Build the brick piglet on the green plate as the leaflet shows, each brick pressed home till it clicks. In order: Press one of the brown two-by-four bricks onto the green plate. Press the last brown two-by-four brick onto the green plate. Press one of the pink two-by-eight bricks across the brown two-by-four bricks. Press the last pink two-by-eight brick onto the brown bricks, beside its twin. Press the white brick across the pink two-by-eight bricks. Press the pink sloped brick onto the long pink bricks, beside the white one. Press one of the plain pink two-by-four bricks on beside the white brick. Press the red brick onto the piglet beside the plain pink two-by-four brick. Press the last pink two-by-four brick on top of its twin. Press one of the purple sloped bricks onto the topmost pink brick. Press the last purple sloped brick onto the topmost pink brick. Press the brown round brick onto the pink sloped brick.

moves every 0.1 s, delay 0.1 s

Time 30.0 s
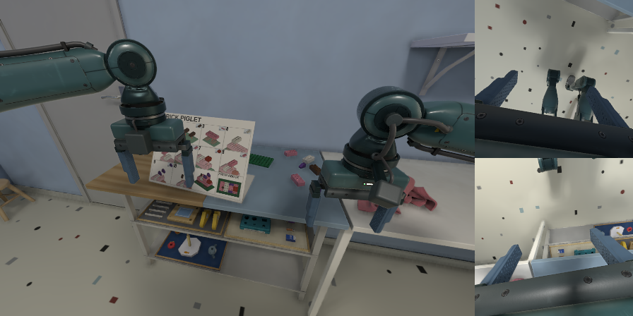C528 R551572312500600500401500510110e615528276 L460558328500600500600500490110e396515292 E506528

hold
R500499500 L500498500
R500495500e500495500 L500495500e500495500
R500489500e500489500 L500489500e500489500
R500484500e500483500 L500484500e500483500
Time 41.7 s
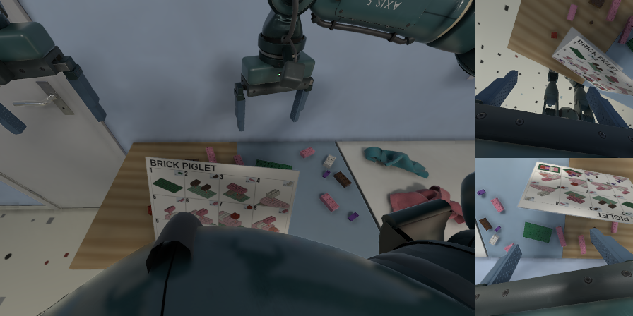C550 R517564327500600500403500474110e590521317 L427550310500600500596500527110e380508253 E485550

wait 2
R504503501500504500460
R509508503499508500460
R515513505499512499460
R519516506499516499460
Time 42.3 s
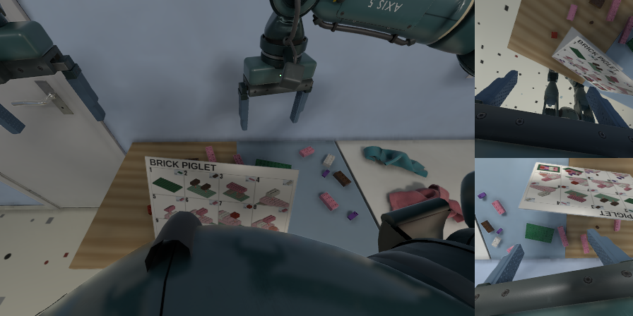C550 R520566328500600499402500482094e593522316 L427550310500600500596500527110e380508253 E485550

R521518506499518499467
R522519507499519499500
R522519507499519499500
R522519507499519499500
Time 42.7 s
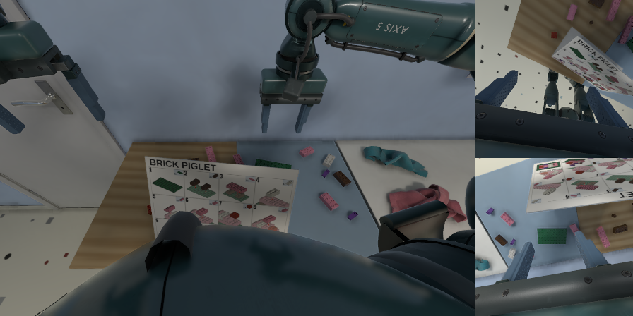C550 R529574331502600498400502509058e601527312 L427550310500600500596500527110e380508253 E485550

R522518507499519498500
R522518507499520498500
R522519507499519499500
R522519507499519498500
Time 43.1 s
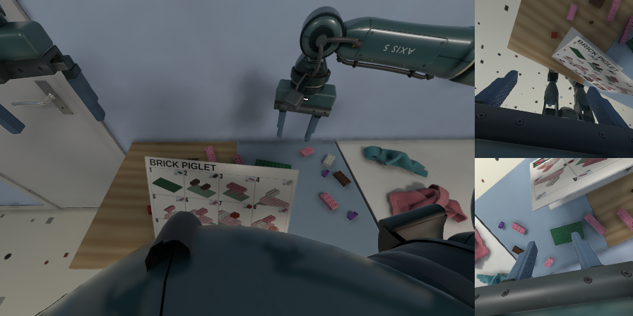C550 R538582333503600495407504537056e607531307 L427550310500600500596500527110e380508253 E485550

R522519507499519498500
R522518507499519498500e510503490
R522519507499519498500
R522518507499519498500
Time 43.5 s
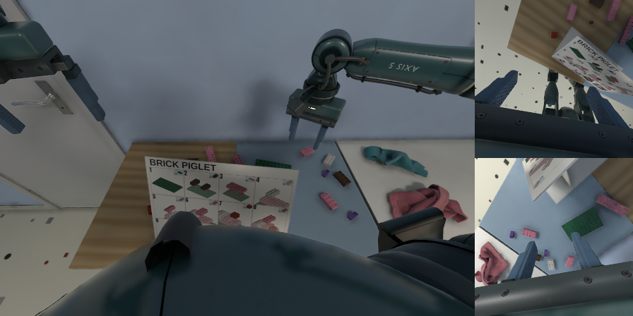C550 R548590336504600493421507561056e611533303 L427550310500600500596500527110e380508253 E485550

R522519507499519498500
R522519507500519498500
R522519507500519497500
R522518507499519497500
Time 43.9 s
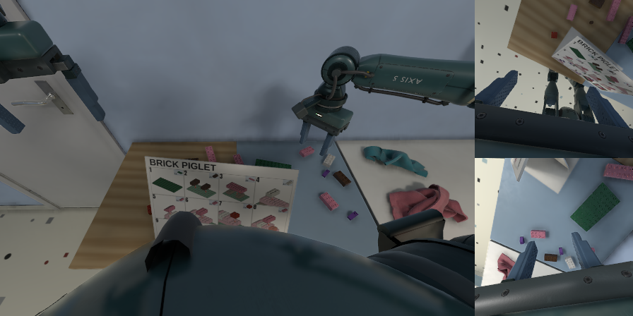C550 R557598339504599490443510581056e615536300 L427550310500600500596500527110e380508253 E485550

R522518507499519497500
R522519507500518497500
R522519507500518497500
R522519507500519497500
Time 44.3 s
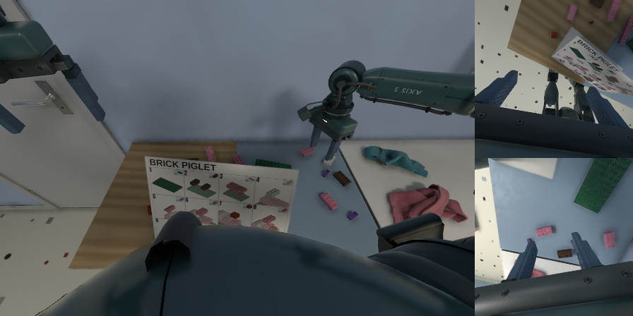C550 R567607342506599488468513594056e617539297 L427550310500600500596500527110e380508253 E485550

R522519507500519497500
R521518507500519497500
R522518506500519496500
R522519507500519496500
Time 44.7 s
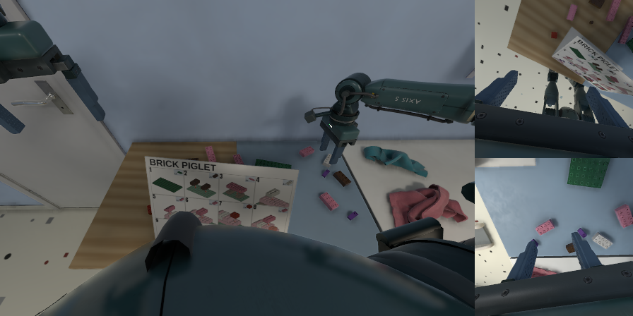C550 R576615345506599486496515599056e617541296 L427550310500600500596500527110e380508253 E485550

R522519507500519496500
R522518507500519497500
R522518507500518497500e498501503
R522519507500518496500
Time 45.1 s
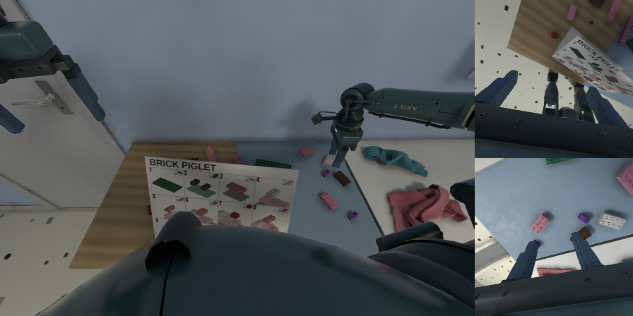C550 R586623348507598483525514596056e617542297 L427550310500600500596500527110e380508253 E485550

R521518507500518495500
R521519506500519496500
R521519507501519496500
R521519507501518495500
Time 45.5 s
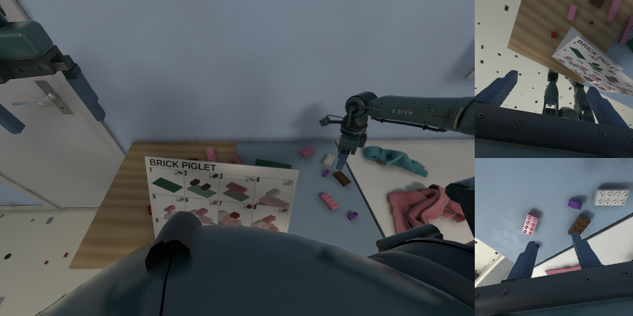C550 R595631351508598481552512584056e615545299 L427550310500600500596500527110e380508253 E485550

R521519507500518495500
R521520506501519496500
R520521506501519496500
R519522506501518495500
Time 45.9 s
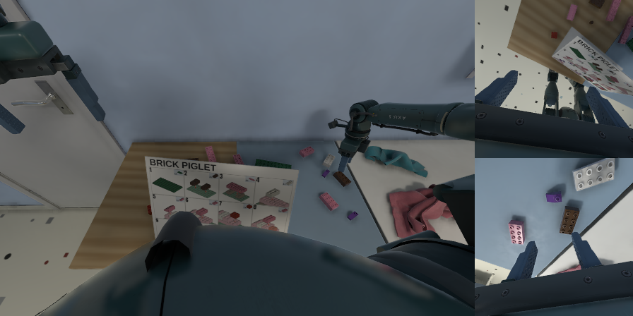C550 R604640353509597479574508567056e612549302 L427550310500600500596500527110e380508253 E485550

R516522506501517495500
R513522505501516495500
R508519502500513496500
R503515501500508498500
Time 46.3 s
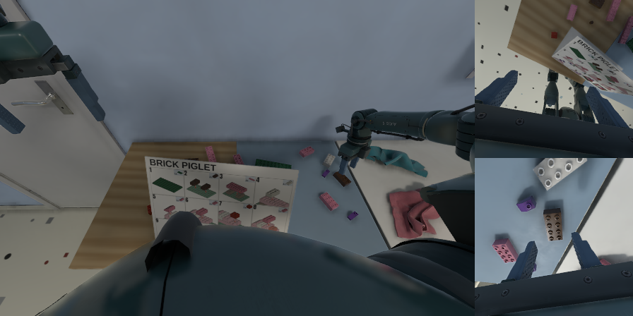C550 R611649356511597477589501546056e606555306 L427550310500600500596500527110e380508253 E485550

R501508500501504499500
hold
hold
hold
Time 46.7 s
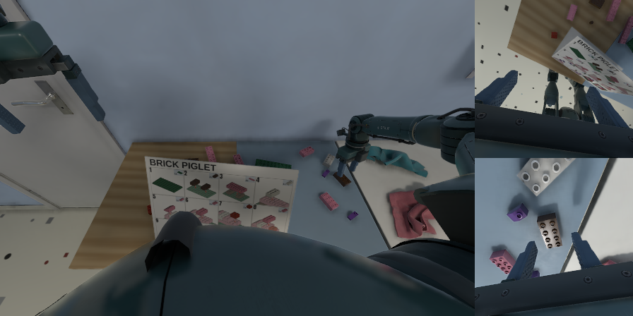C550 R611652356511597477591500541056e605556307 L427550310500600500596500527110e380508253 E485550

R501494499499500500504
R502486497
R503476495
R503471493
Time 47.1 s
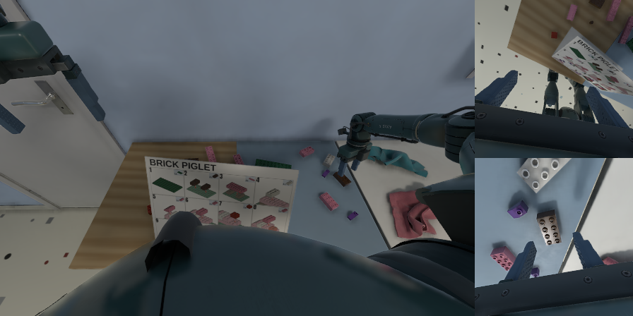C550 R612648355511597476591500541060e609552305 L427550310500600500596500527110e380508253 E485550

R503475494
R502482496500500500500
R501491498
hold
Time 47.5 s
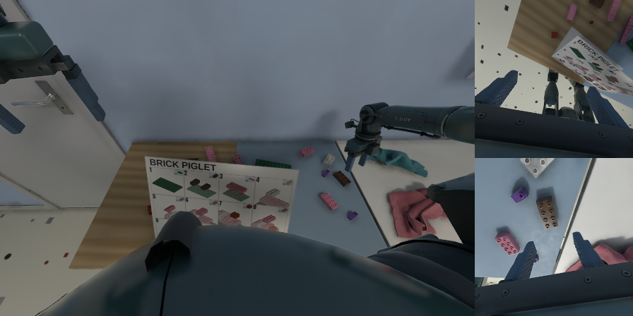C550 R613638353511597477591500541060e613548301 L427550310500600500596500527110e380508253 E485550

hold
hold
R498506501500500500496
R497512502
R496521503
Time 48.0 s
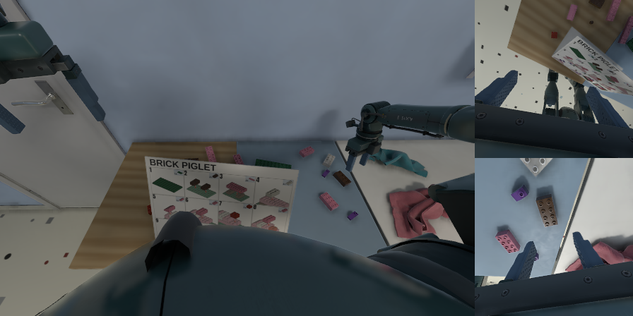C550 R612640353511597477591500541056e612549302 L427550310500600500596500527110e380508253 E485550

R495526504
R496523503e487510511
R498516502
R499507501
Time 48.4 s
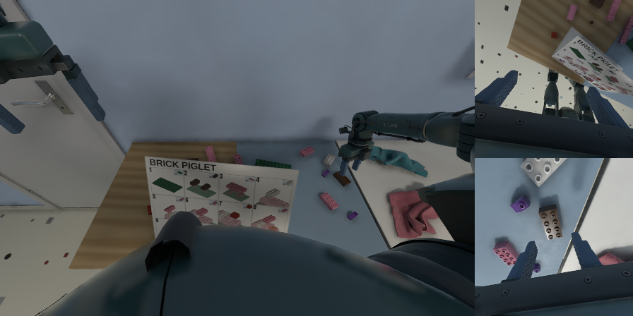C550 R611649354511597476591500541056e607554306 L427550310500600500596500527110e380508253 E485550

hold
R500500500
hold
R500499500500500500504
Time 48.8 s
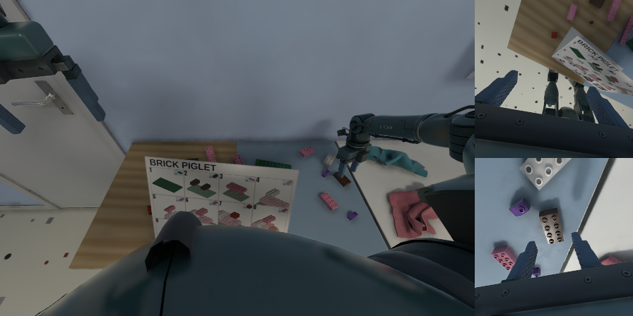C550 R611651354511597476591500541056e607554306 L427550310500600500596500527110e380508253 E485550

R501494498
R502487497
R503477495
R503471493
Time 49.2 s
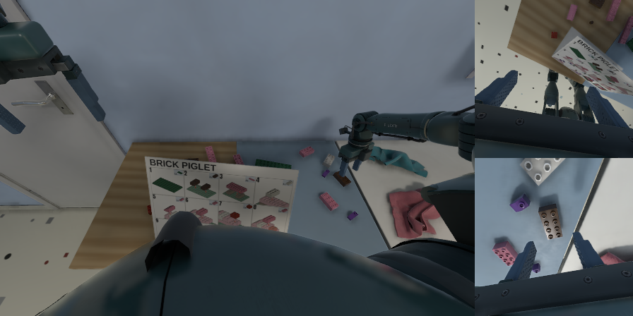C550 R611645353511597477591500541060e610551303 L427550310500600500596500527110e380508253 E485550

R503474493
R502482495
R501491498
hold
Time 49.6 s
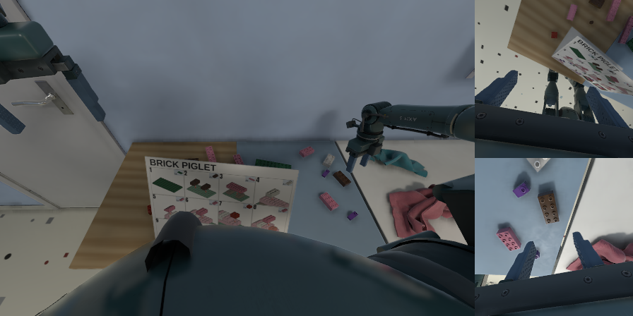C550 R612637351511597477591500541060e615546299 L427550310500600500596500527110e380508253 E485550

hold
hold
R499507502500500500496
R498514504
R496523507
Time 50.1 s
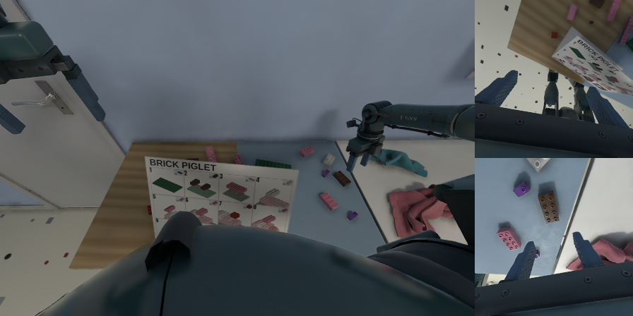C550 R612639351511597477591500541056e613548301 L427550310500600500596500527110e380508253 E485550

R496529508
R497526506
R499518503
R499509501
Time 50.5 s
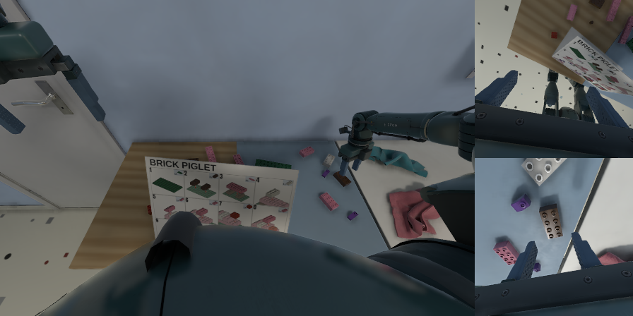C550 R611649354511597476591500541056e607554305 L427550310500600500596500527110e380508253 E485550

hold
R501500500
hold
R501500500500499500521
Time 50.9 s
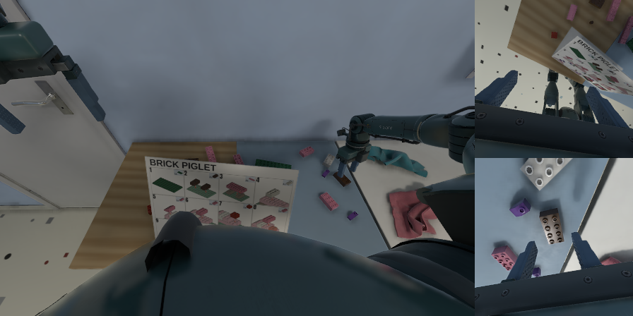C550 R611651354511597477591500541056e607555306 L427550310500600500596500527110e380508253 E485550

R500500500500497500500
R499500500501494499500
R499499500502489499500
R500499500503485499500
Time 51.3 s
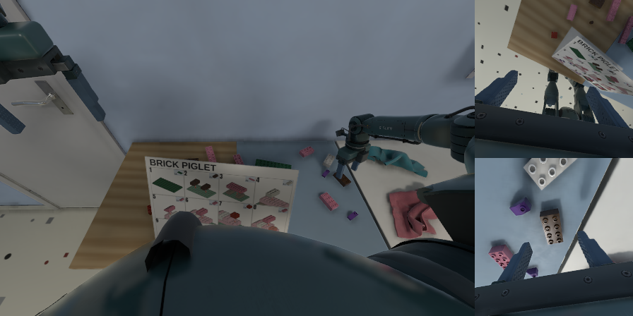C550 R610651354514597479587499550077e608554305 L427550310500600500596500527110e380508253 E485550

R500500500503483498500
R499500500502482498500
R499499500501482497500
R500499500501482497500
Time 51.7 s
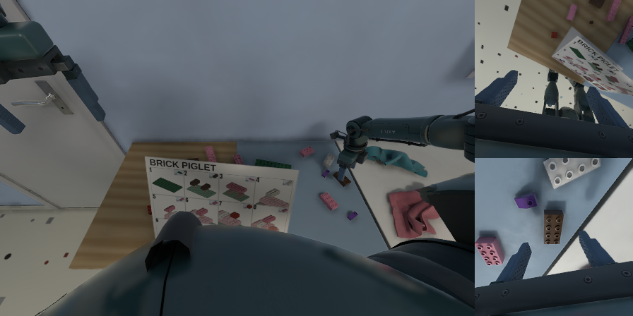C550 R610650354521597487571494571077e610552303 L427550310500600500596500527110e380508253 E485550

R500499500501482497500
R499499500501482496500
R499499501501482496500e502494499
R499500500500482496500
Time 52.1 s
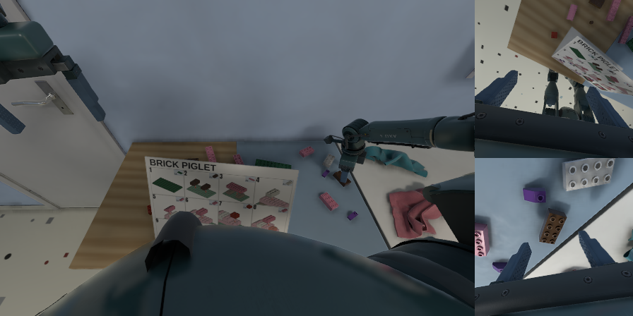C550 R610650354529596495548490587077e612550302 L427550310500600500596500527110e380508253 E485550

R500500500500483495500
R500500500500483494500
R500499500499483494500
R499499500498482494500
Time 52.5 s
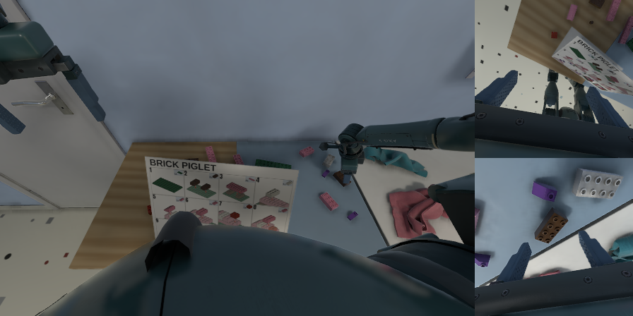C550 R610650354537593503523488596077e612549301 L427550310500600500596500527110e380508253 E485550

R499499500498483494500
R499499500498483494500
R499500500498483493500
R499500500498483492500
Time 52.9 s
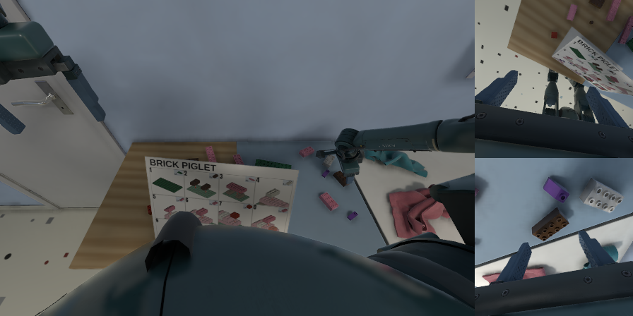C550 R609650354544589511496490599077e613549301 L427550310500600500596500527110e380508253 E485550

R499501500497484492500
R500501500497484492500
R501501500497485492500
R501501501497487493500e500505499
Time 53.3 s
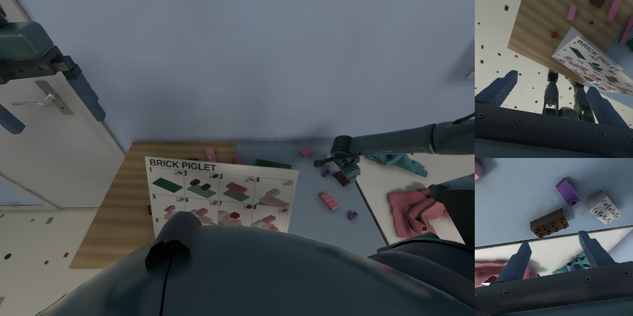C550 R609650354550584519472496596077e612549302 L427550310500600500596500527110e380508253 E485550

R501502501498490495500
R501503500498494497500
R500502500499498498500
hold
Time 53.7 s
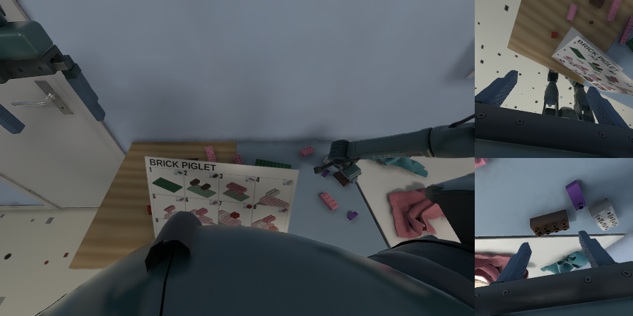C550 R610651355553582522462500593077e611551302 L427550310500600500596500527110e380508253 E485550

hold
hold
R502502501500499500500
R503506501
R505513501500498500500
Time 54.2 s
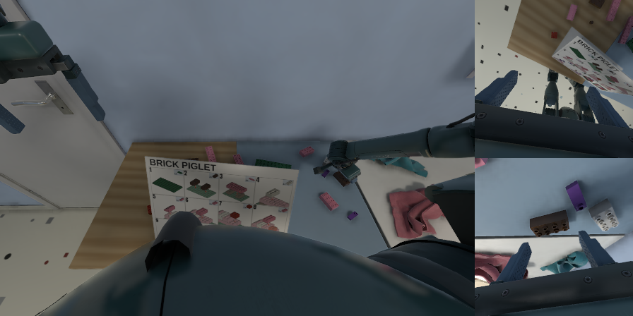C550 R610651355553582522461500592077e611551302 L427550310500600500596500527110e380508253 E485550

R505517502500497500500
R504518501
R501516500
R500511500
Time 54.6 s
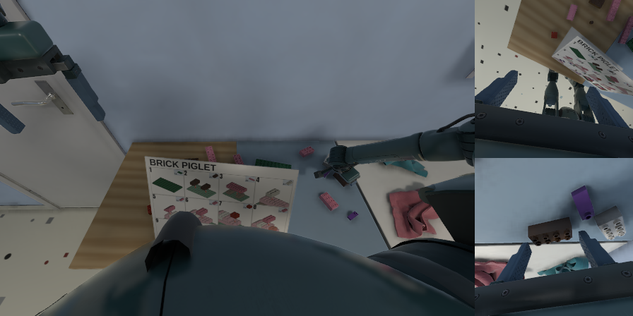C550 R612658355553582523459501591077e608555304 L427550310500600500596500527110e380508253 E485550

R500507500
hold
R500501500
R500500500500499501460
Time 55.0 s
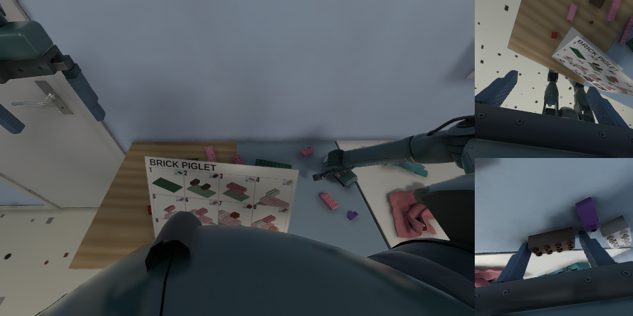C550 R612661355553582523459500591077e608556305 L427550310500600500596500527110e380508253 E485550

R500500500500499500460
R500500500500500500460
R500500500500500500460
R500500500500500500490
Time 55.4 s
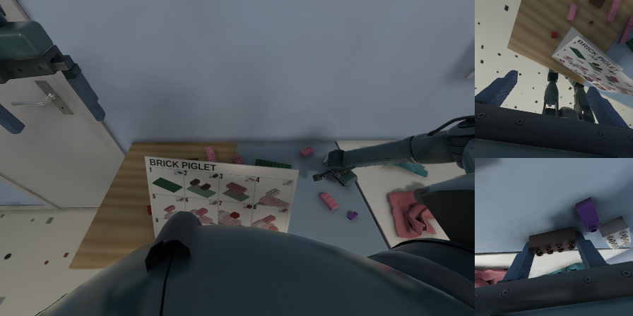C550 R612661355552582524458500591063e608556304 L427550310500600500596500527110e380508253 E485550

R500500500500500500490
R500500500500500500490
R500496500501501501500
R500491500502502502500
R500491500505505505500
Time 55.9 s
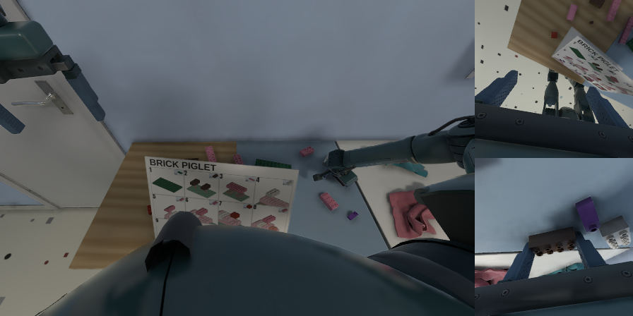C550 R612660355552582524459499591063e609555303 L427550310500600500596500527110e380508253 E485550

R499494501508509509500
R499496501509511511500
R498496500510511512500
R499496500510512512500
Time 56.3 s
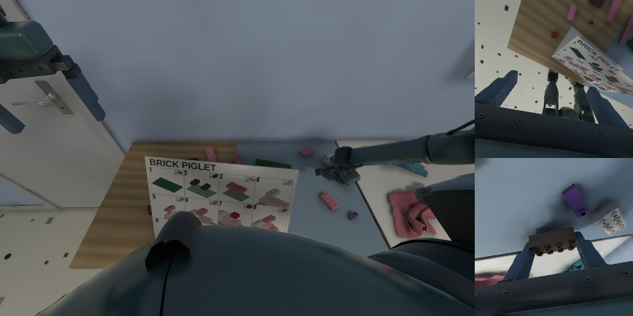C550 R611657355544585527473484595063e614553299 L427550310500600500596500527110e380508253 E485550

R499496500509512513500
R499496500508512513500
R499496499508512513500
R499496499508512513500
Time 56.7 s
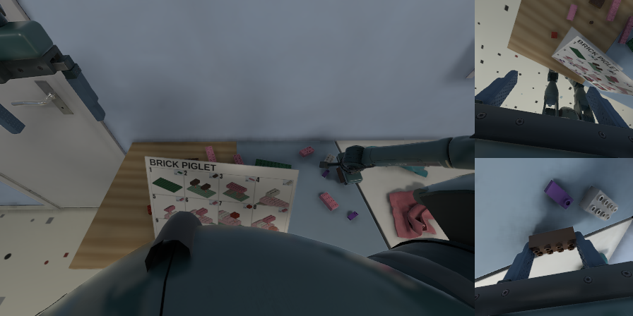C550 R611655356533589532495468595063e618551293 L427550310500600500596500527110e380508253 E485550

R500496498507512513500
R500496498507513513500
R501497497506512513500
R501498497506512513500
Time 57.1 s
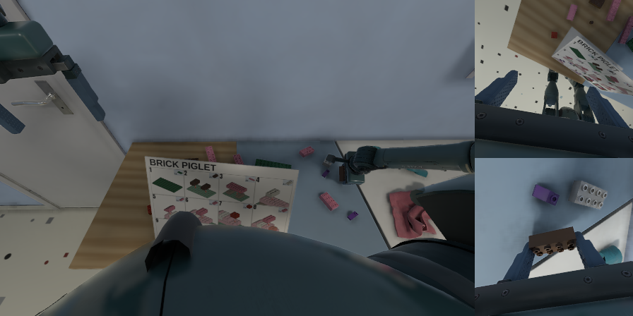C550 R611654355522590537519459589063e622549288 L427550310500600500596500527110e380508253 E485550

R501499497506512514500
R501501497505513514500
R501501497505512514500
R501502497505512514500
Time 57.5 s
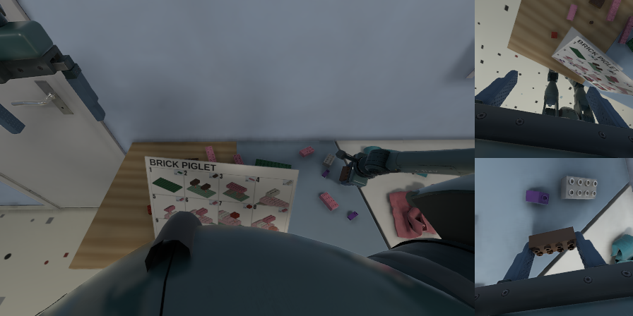C550 R611654354511591541544459580063e624548284 L427550310500600500596500527110e380508253 E485550

R501503498504512514500
R500504498503512514500
R500504499503512515500
R500504499503512515500
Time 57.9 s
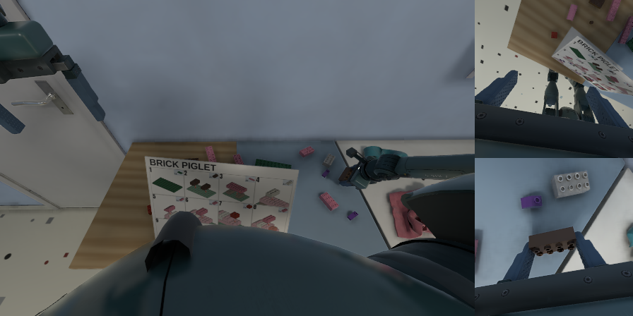C550 R611655352499589546565466568063e625548282 L427550310500600500596500527110e380508253 E485550

R499504499502512514500
R499503499501509511500
R499502500501506508500
R499502501501505506500e498498505
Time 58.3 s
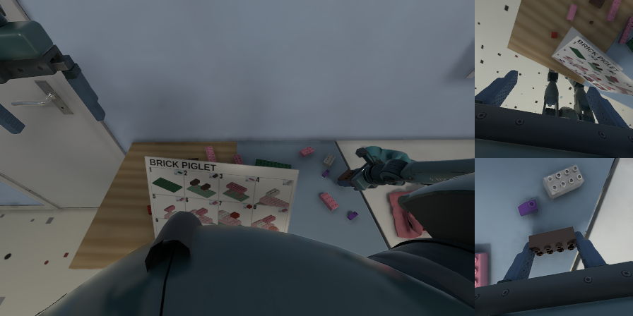C550 R611656352490587549580478555063e625548282 L427550310500600500596500527110e380508253 E485550

R498503500500504506500
R499502501501505506500
R500502501501506508500e492491518 Le501501500
R501502500500508511500e492492518
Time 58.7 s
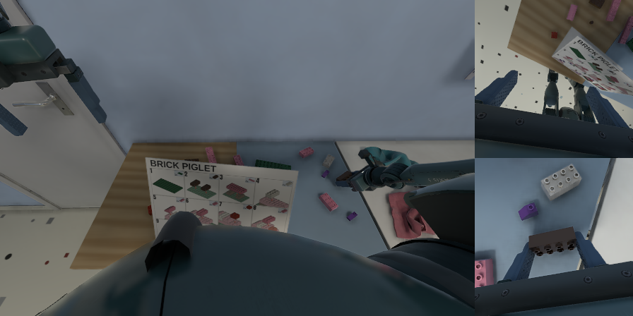C550 R610659352486585551586485549063e623548286 L427551310500600500596500527110e380508253 E485550

R501499502500509512500
R500502499499507510500
R499506499500504506500e498506502
R500509499500502503500e499510500
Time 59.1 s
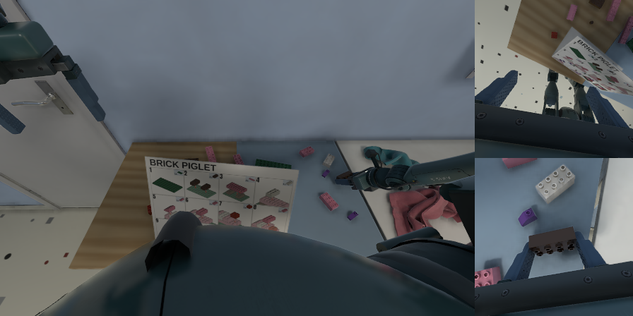C550 R610659353479582553592499539063e621547290 L427550310500600500596500527110e380507253 E485550

R501507499
R500503500
hold
hold
